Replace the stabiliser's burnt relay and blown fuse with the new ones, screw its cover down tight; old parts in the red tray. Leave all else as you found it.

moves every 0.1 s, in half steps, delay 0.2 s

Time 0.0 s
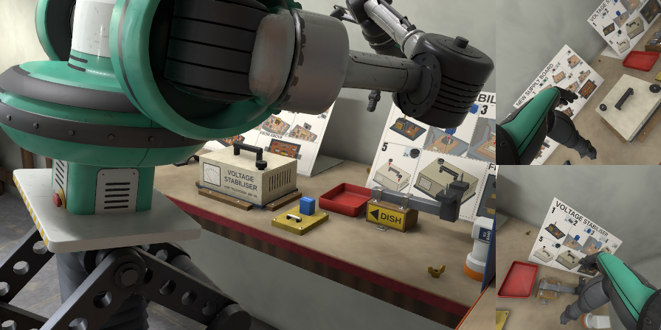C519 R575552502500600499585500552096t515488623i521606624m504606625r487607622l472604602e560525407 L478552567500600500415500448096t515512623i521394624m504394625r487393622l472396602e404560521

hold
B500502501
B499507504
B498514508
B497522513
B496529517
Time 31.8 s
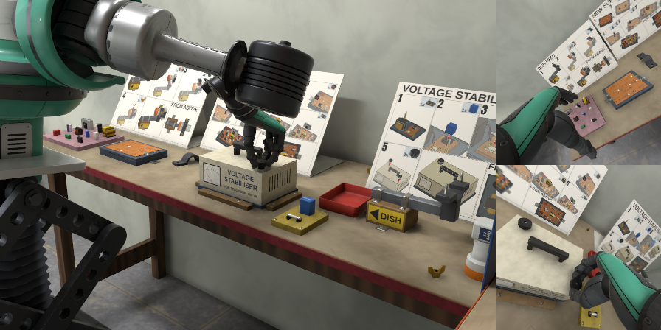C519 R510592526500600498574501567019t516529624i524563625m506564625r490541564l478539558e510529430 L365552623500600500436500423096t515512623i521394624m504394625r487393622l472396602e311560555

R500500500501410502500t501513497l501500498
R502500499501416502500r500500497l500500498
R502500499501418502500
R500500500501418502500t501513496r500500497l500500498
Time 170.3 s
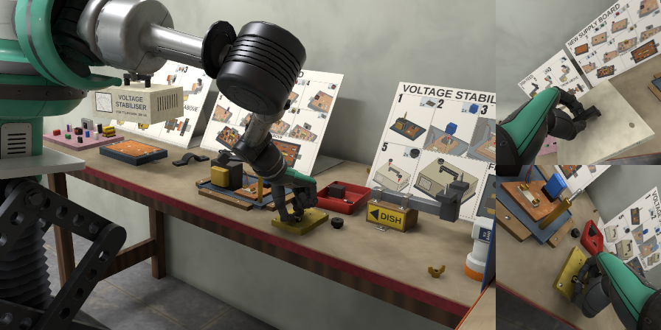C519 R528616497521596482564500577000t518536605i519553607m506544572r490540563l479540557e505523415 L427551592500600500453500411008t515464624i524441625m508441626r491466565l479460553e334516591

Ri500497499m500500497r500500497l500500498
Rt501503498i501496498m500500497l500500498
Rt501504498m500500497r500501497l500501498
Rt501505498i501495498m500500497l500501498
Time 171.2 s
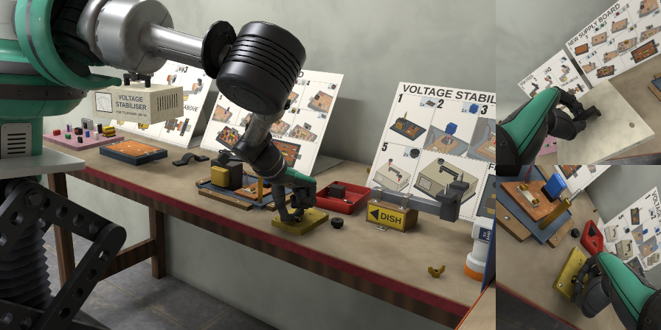C519 R528616497521596482564500577000t518536606i519553607m506544563r490541557l478542552e505523415 L427551592500600500453500411008t515464624i524441625m508441626r491466565l479460553e334516591

R499484498
R498468497t500503499i500496498r499501499
R499450498t500502499i500498499m500500501r499501500
R502424499m500500502r500500502l501499501
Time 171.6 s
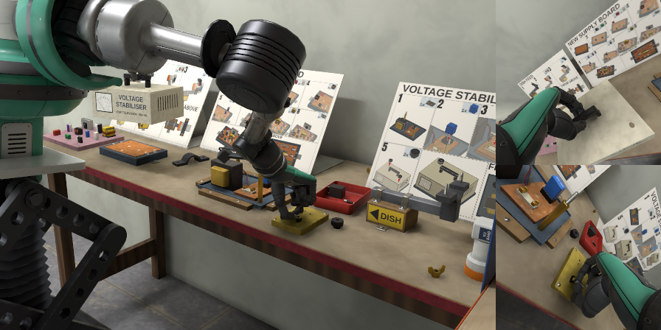C519 R528614497521596482564500577000t518536606i520552607m506545563r490542556l478542551e505523414 L428551592500600500453500411008t515464624i524441625m508441626r491466565l479460553e334516591

R501404502l501499502
R493396510503500498500m500500502r500499502
R480406527505500497500t500504498i500497498
R465440557510500493500i501496498m500499500r500500499
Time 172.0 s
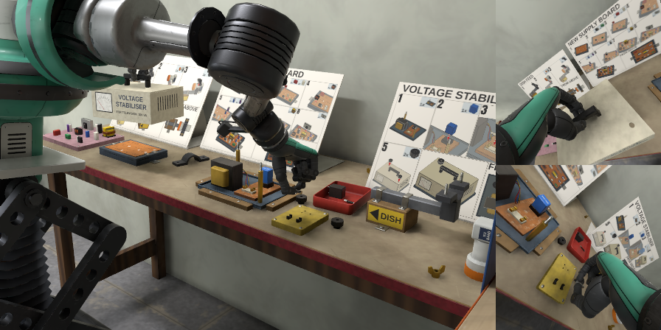C519 R528598497521596482564500577000t517535606i519552607m506545565r490542558l479541553e502517410 L428551592500600500453500411008t515464624i524441625m508441626r491466565l479460553e334516591

R450476585513500488500t501505498m500500498r500501498l500500499
R440496599517502486500i501495498l500501498
R439500600518502484500m500501498e537556594
R438500599518502484500t500502499i500498499e530556601
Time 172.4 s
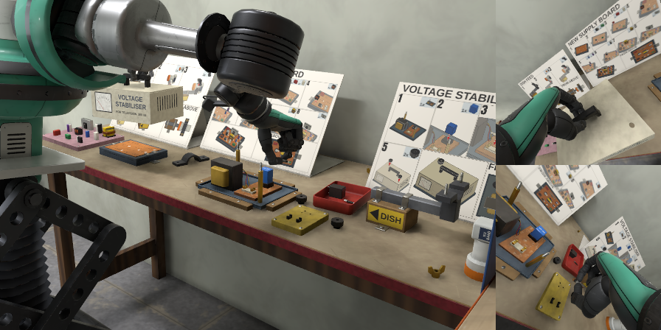C519 R520588511528596490564490576000t517536606i520552607m507544564r490542557l478541553e505519413 L427551591500600500454500411008t515464624i524441625m508441626r491466565l479460553e334516591

R440500595518500484500m500500501r500500501l501499501e520556604
R450514578515500490500m500499503
R465528557511500492500r500499502l500499502
R480544531
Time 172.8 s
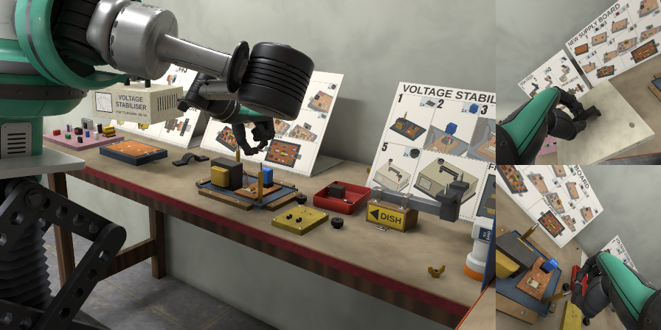C519 R509588531537593501563474573000t517535606i519552608m507545564r490543557l479541552e511531434 L427551591500600500453500411008t515464624i524441625m508441626r491466565l479460553e334516591

R491556511503500498500
R497562502
R498562501
R500554500e494516509
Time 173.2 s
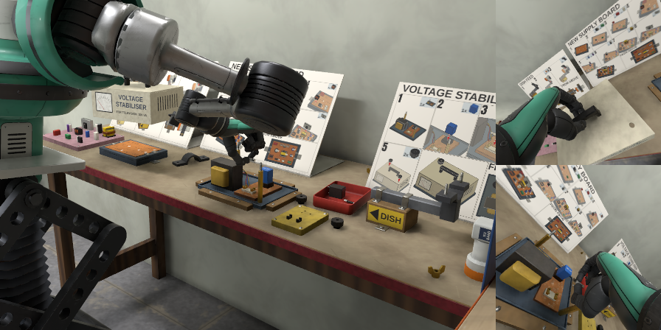C519 R505598537540592504562469572000t517535606i519552608m507544566r490542559l478541553e510539443 L427551592500600500453500411008t515464624i524441625m508441626r491466565l479460553e334516591

R499544498
R500524500
hold
hold
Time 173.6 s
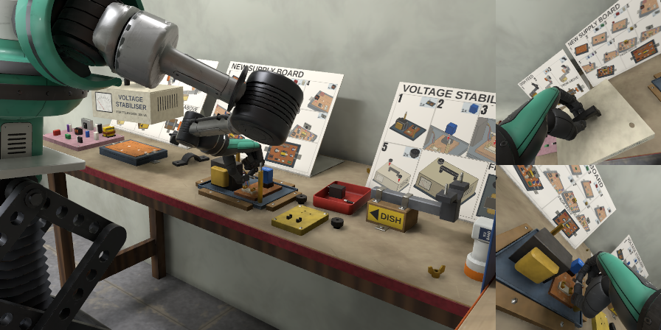C519 R505608537540591505562469572000t517535606i519552608m507544566r490542559l478541553e508543445 L427551592500600500453500411008t515464624i524441625m508441626r491466565l479460553e334516591

hold
R502506499502504503500
R503512500505508507500
R501516502506506505500
R500514500504504502500
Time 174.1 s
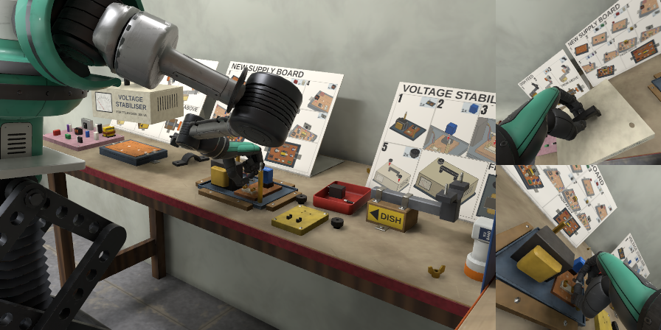C519 R505609537539592505564469571000t517535606i519552608m507544566r490542559l478541553e508544445 L427551592500600500453500411008t515464624i524441625m508441626r491466565l479460553e334516591

R499512498
R500510500
hold
hold
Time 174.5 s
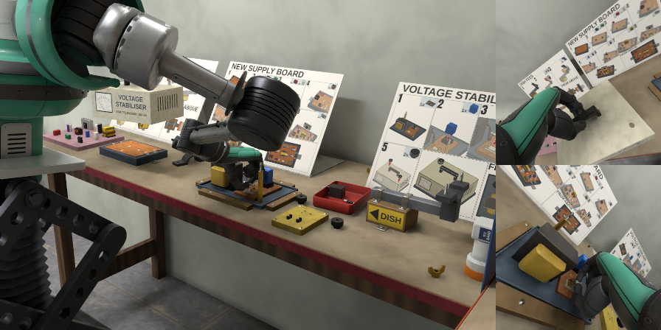C519 R505612537538592506566469568000t517535606i519552608m507544566r490542559l478541553e507545446 L427551592500600500453500411008t515464624i524441625m508441626r491466565l479460553e334516591

hold
Rt500501499i500499499
Rt501500500i500499500
Rt500499500i500501500
Rt500498500i500502500
Rt500497500i500503500
Rt500497500i500503500
Ri499505500m500500502r500500501l500500501
R499500498t500501500i499505500m500499505r500499504l500500502
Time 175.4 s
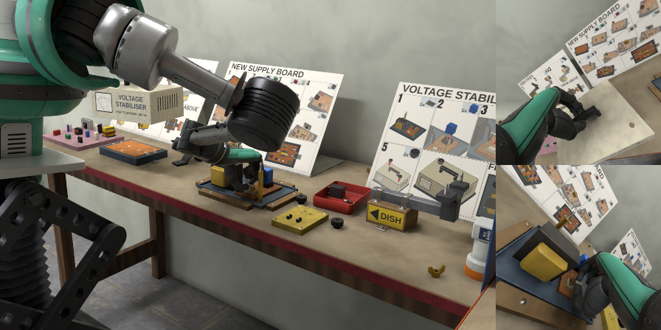C519 R505613537538592506566469568001t517533606i519554608m507544566r490542559l478541553e507546446 L427551592500600500453500411008t515464624i524441625m508441626r491466565l479460553e334516591

Rm500500506r500499505
Rm500500505r500499505
Rr500500502l500500502
Rm500500502r500500502
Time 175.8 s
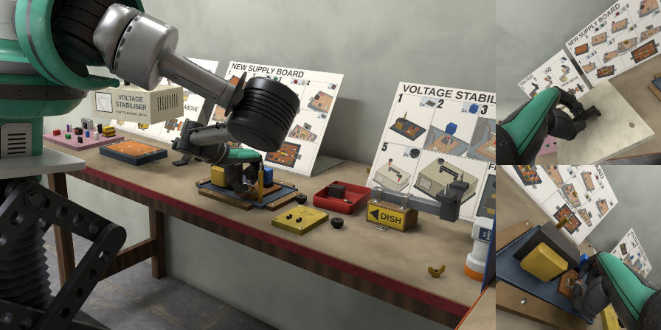C519 R505613537538592506566469568004t517532606i518560608m507543570r490541562l478541555e507546446 L427551592500600500453500411008t515464624i524441625m508441626r491466565l479460553e334516591

R500492500
R500480500l500500501
R503474500502498496500
R507478503505496489500l501498502
